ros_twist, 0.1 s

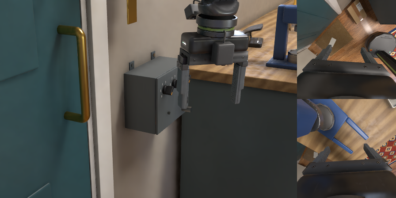R 595 87 113, 0 -1 -100, 0 -100 1, 110. L 250 681 98, 4 3 -100, 1 -100 -3, 95. Camera -419 1002 365, 90 -27 -34, -29 -96 -1

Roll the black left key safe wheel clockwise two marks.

right_twist: {linear: {x: 0.001, y: 0.000, z: 0.000}, angular: {x: 0.00, y: 0.00, z: 0.00}}
right_gripper: {position: 0.110}
left_twist: {linear: {x: 0.178, y: -0.065, z: -0.068}, angular: {x: 0.60, y: -0.73, z: 0.06}}
left_gripper: {position: 0.055}
